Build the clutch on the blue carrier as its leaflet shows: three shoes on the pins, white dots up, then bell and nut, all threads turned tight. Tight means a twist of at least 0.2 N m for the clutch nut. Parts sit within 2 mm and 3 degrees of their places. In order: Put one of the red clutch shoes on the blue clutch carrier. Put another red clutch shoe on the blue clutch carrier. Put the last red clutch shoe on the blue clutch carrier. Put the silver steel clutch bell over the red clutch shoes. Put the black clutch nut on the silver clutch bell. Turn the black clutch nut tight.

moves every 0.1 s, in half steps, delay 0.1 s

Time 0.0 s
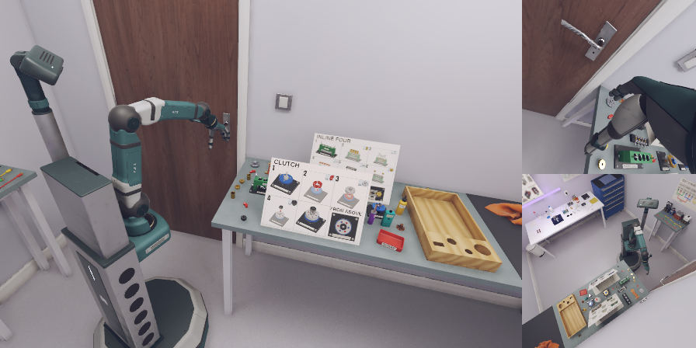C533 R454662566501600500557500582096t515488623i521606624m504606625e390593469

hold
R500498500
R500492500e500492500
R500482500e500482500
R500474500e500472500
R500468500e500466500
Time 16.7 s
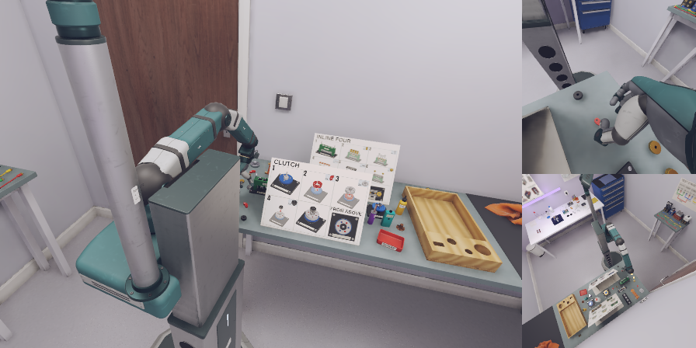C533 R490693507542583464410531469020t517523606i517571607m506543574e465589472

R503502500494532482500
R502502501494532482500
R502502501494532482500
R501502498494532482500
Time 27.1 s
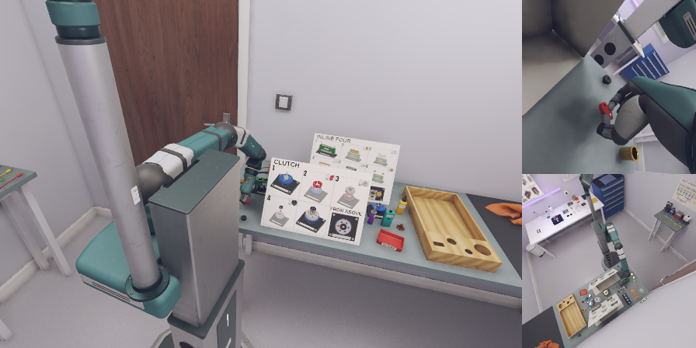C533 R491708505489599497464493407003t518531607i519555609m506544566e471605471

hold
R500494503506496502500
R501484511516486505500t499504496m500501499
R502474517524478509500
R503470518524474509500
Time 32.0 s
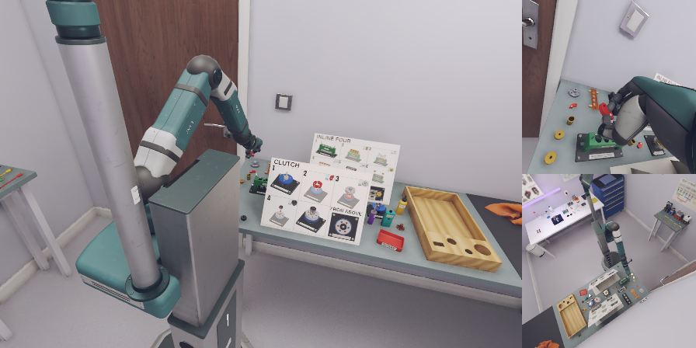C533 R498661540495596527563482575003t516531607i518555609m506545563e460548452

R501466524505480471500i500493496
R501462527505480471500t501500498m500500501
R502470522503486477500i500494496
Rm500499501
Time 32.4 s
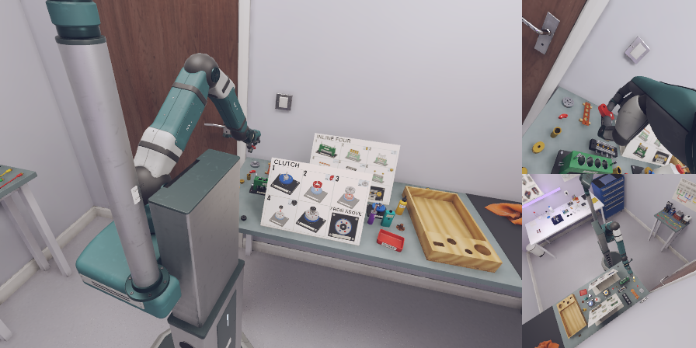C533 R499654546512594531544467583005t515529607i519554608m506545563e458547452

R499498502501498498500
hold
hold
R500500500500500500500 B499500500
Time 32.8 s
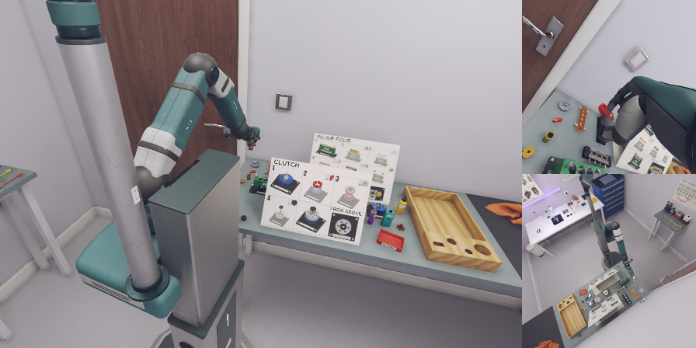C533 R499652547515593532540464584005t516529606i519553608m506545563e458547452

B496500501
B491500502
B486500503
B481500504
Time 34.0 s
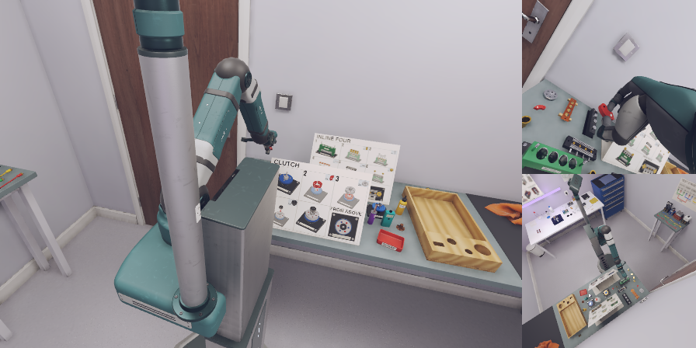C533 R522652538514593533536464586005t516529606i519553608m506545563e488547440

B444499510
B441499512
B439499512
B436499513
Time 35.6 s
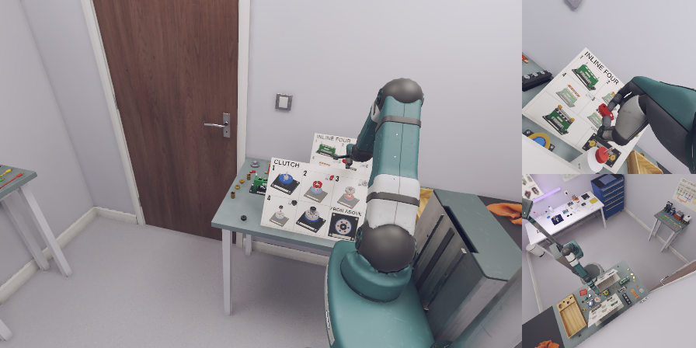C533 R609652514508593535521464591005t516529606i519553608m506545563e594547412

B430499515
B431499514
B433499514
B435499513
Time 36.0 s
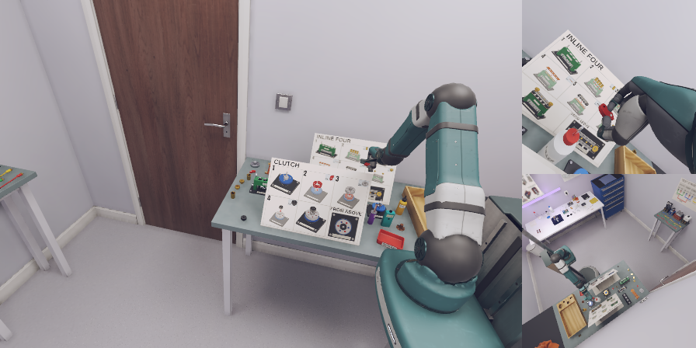C533 R630652511506593535517464592005t516529606i519553608m506545563e614547408

B438499513
B441499512
B444499511
B448499510
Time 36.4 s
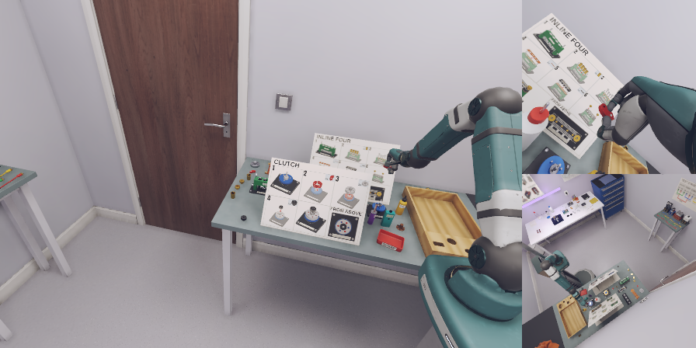C533 R650652509505593535513464592005t516529606i519553608m506545563e639547405

B451499510
B454500509
B458500507
B463500508
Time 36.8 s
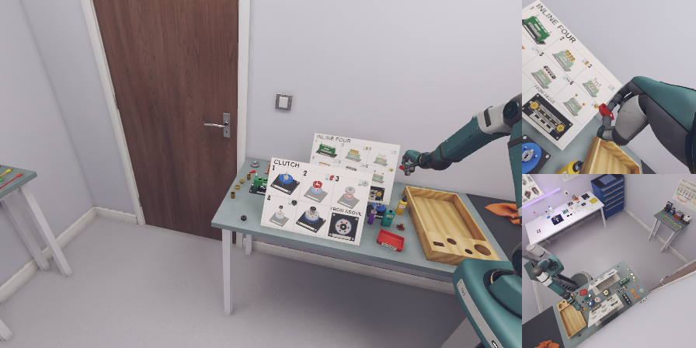C533 R667652507504593536511464593005t516529606i519553608m506545563e659547404

B467500508
B471500507
B476500505
B480500504
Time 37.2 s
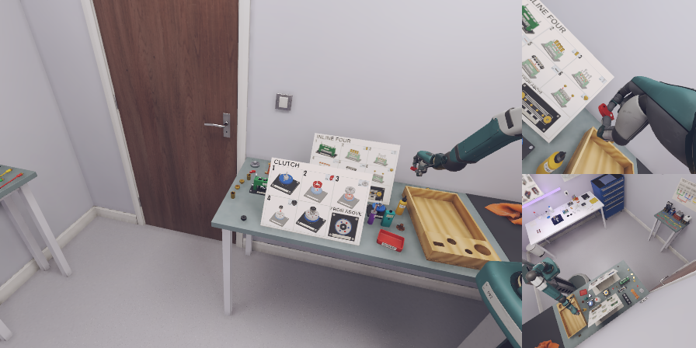C533 R678652507503593536509464593005t516529606i519553608m506545563e673547403

B485500504
B490500503
B495500502
hold
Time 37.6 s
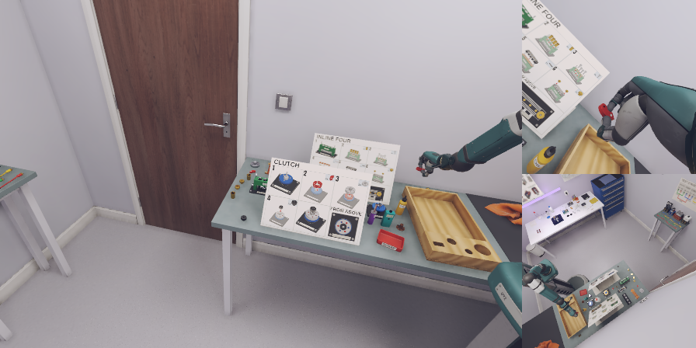C533 R684652506503593536508464593005t516529606i519553608m506545563e679547403

hold
hold
hold
R487522498500498500500
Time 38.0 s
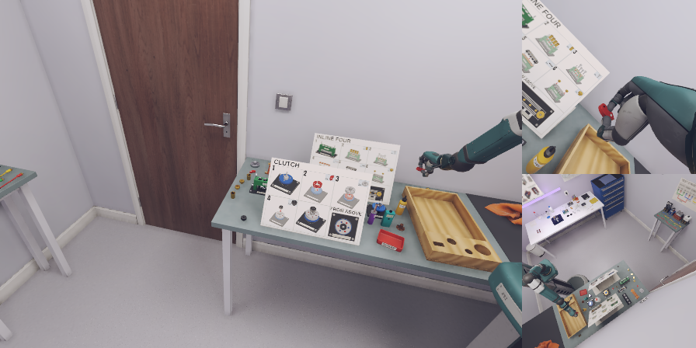C533 R684652506503593536507464593005t516529606i519553608m506545563e679547403

R472548495500496500500
R462566494498494501500
R457572493497492499500
R453574495496492500500
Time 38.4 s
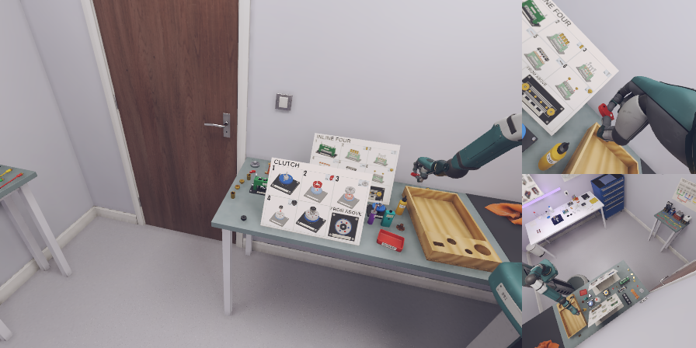C533 R677663505501594535504465594005t516529606i519553608m506545563e677554409

R451574496491492501500
R451574496485492502500
R452572498480492502500
R455566498479492500500t501503499i501493496
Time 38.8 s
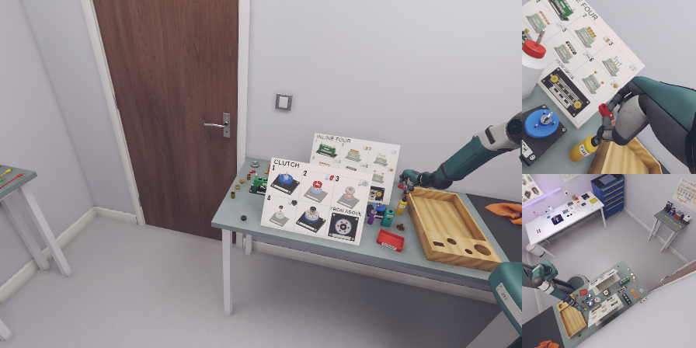C533 R667680504499596526499474596005t516529606i519553608m506545563e672564415

R460560498479494500500t501504499
R467550498481496499500t501505498i502492495
R477538500484496500500t501505497i502491494m500501499
R486520499490498499500i502490493
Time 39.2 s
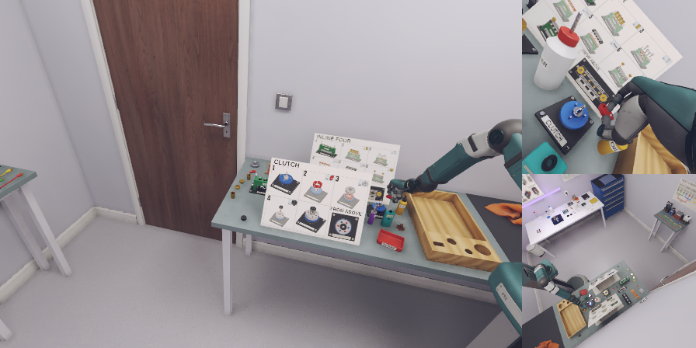C533 R660691504498599513495487599004t517530607i519554609m506545563e669570418

R495506499
hold
Rt500505496
hold
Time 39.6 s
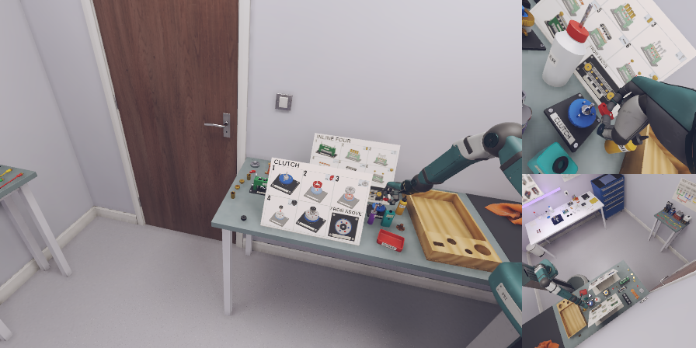C533 R658694503499600509494491599004t517531607i519554609m506546563e668572419

hold
R500514500499498498500
R500528500
R500530500499498498500
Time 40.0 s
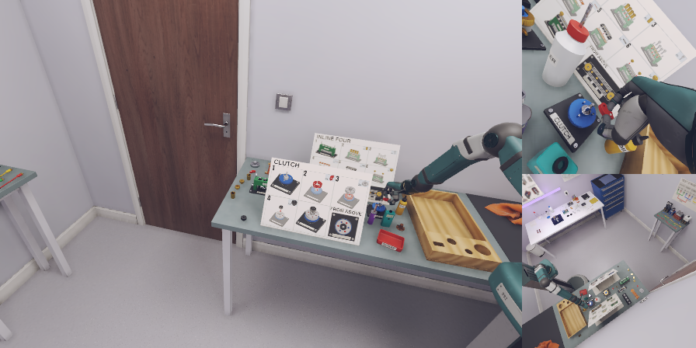C533 R658695503499600508493492599004t517531607i519555609m506546563e668573419

R500524500
R500514500
hold
hold
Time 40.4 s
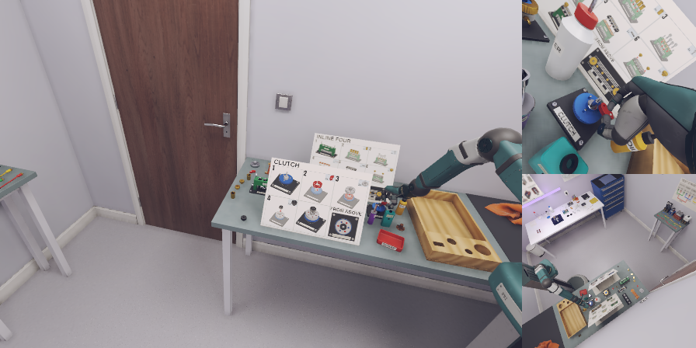C533 R658700503500600508492492599004t517531607i519555609m506546563e668578421

hold
R502498499500502500500
R502498496501502502500
hold
hold
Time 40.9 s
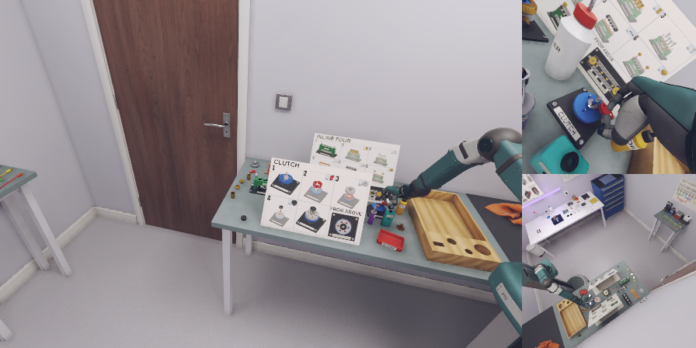C533 R658700503499600508493492599004t517531607i519555609m506546563e668577421

hold
R501502502
R499506503503500501500
R498508501
R500508500
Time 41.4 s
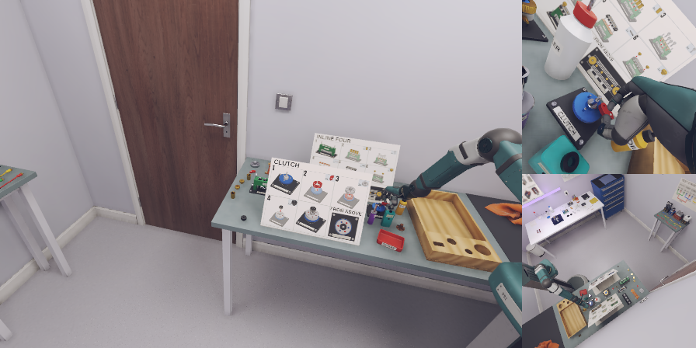C533 R659701503499600509493491599004t517531607i519555609m506546563e668578421

R500510500
R500512500
R500510500
R500504500t499501497i502491494
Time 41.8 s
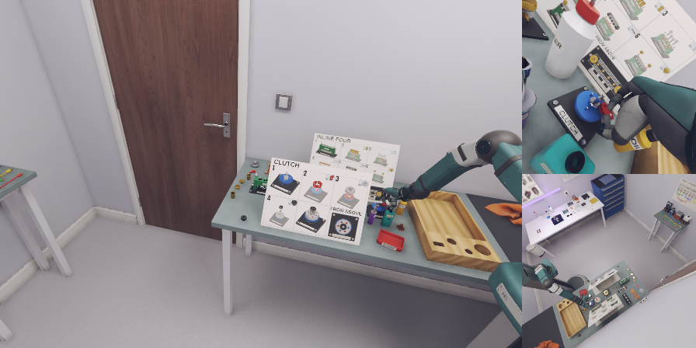C533 R658703503499600509493490599004t517531607i519555609m506546563e668580422

Rt499499498i501493496
hold
hold
Rt500501500i501499499
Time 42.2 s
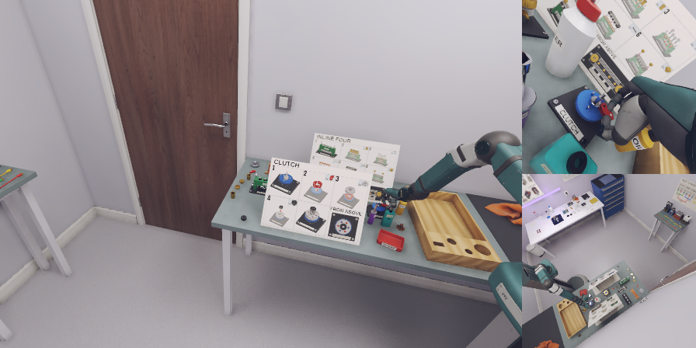C533 R658703503499600510493490599005t517529606i519554608m506545562e668580422

Rt500500501i500502500
Rt500498500i500504500
Rt500495500i500506500
Rt499492500i499514499m500499505
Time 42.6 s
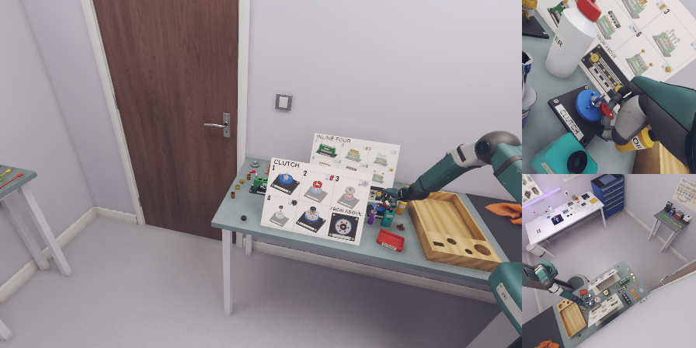C533 R658703503499600509493490599008t517528607i519557608m506545562e668580422

Rt500497500i499511500m500498507
Rt501502500i499506500m500498507
R500498500m500500506
R500486500m500500505
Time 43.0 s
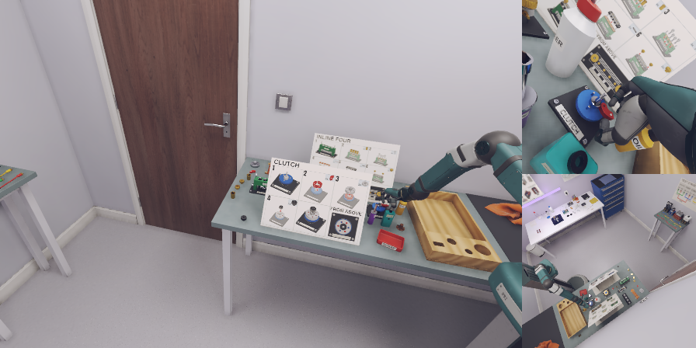C533 R658703503499600510493490599016t517525607i518568608m506543570e668580422

R500474500t499494500i498506500
R499464498503498498500t497486506i497516509
R497460499511494496500t498483514i498519517
R493470500518490492500t500485516
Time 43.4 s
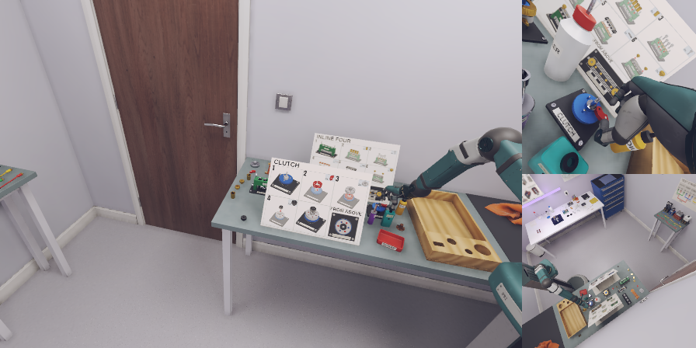C533 R658698503499599511493489599025t516519609i516575611m506543574e668576420

R491482501522488490500t501490510
R491490501525488490500i500502502
R491490501526488489500t500498501
R492492498525488488500t499499500i500501500
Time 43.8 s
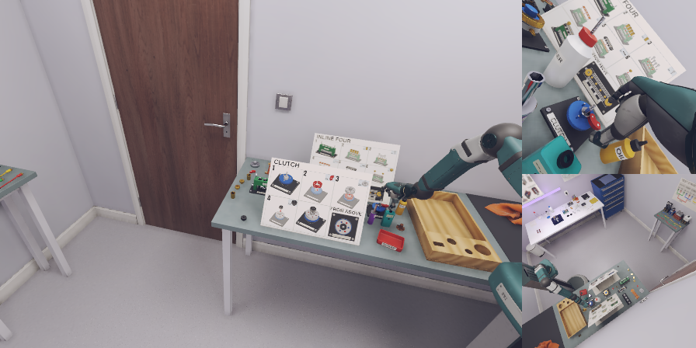C533 R657693504504596527483474595048t516504624i515590625m506543574e667573419

R492492498525488488500
R490494499527490487500
R490494499527490487500
R492498498525490488500
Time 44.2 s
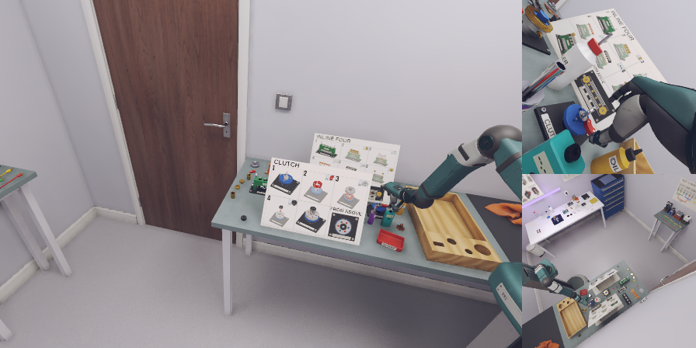C533 R655691504510587548470457585049t515503624i515590625m506543574e665576420

R492504498522492490500
R495514499513496495500
R501520502
R513514515502502499500
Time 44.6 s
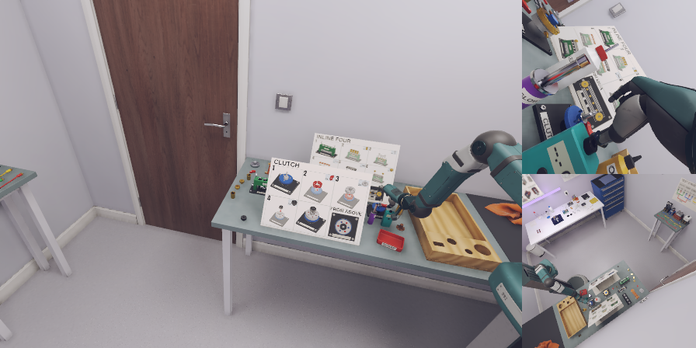C533 R654692505513580559464449578049t515503624i515590625m506543574e665580422

R521506527500504500500
R517502537
R507500540500502500500
R492500537500500500500
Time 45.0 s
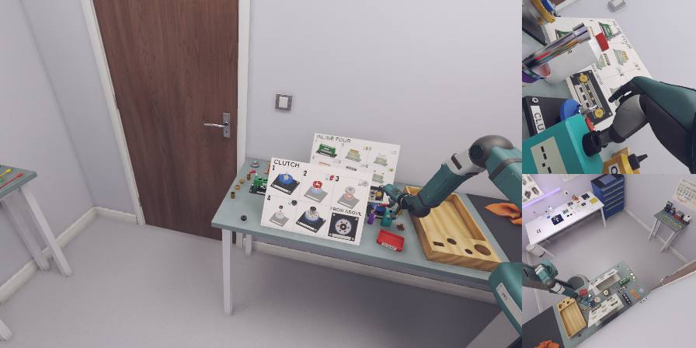C533 R657694510515579559465448578049t515503624i515590625m506543574e666584423

R481498534500498500500
R471498526500496500500
R465500516500494500500
R469500506
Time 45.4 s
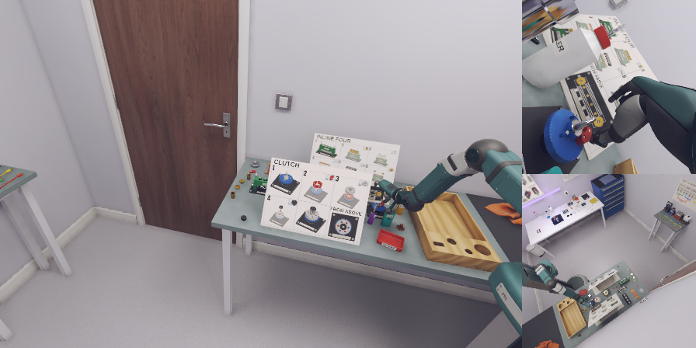C533 R654694517514580559464449578049t515503624i515590625m506543574e665587423

R475498501502496499500
R481498495
R484500493500498500500
R489500493
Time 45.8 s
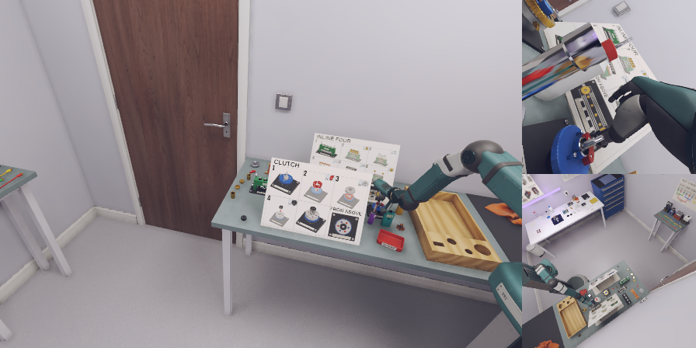C533 R648693518512579560461448576049t514503624i515590625m506543574e662588423

R492502491
R505504493t503497500
R515502494t504495500
R520494495500504500500
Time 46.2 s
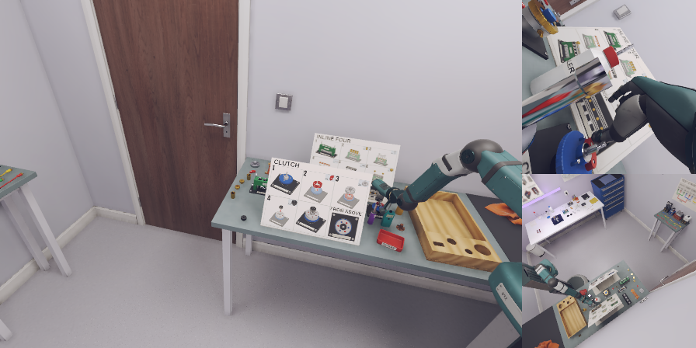C533 R646693517512579560461449576044t515507625i515590625m506543574e662587423

R517482497t502493499
R512468493t501494499
R508456486t499499500
R508452474t499501500
